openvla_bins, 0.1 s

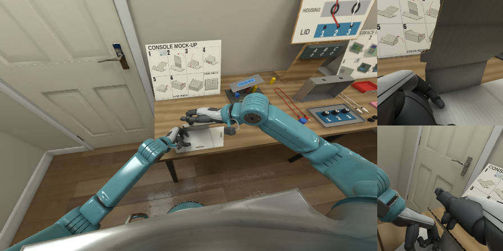R 28 21 493, -38 68 63, -64 -68 35, 0, tips 64 96 80, 22 80 105, 5 84 111. L -5 70 614, 65 37 67, 16 80 -59, 18, tips 17 -24 124, 16 -71 125, 6 -44 73. Base. Head -10 54. Camera 1372, 0 -59 -81

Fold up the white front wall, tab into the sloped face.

130 134 130 135 118 122 0 128 128 128 128 128 128 128 128 128 128 128 128 128 128 128 61 128 128 128 128 128 128 128 128 128 128 128 128 128 128
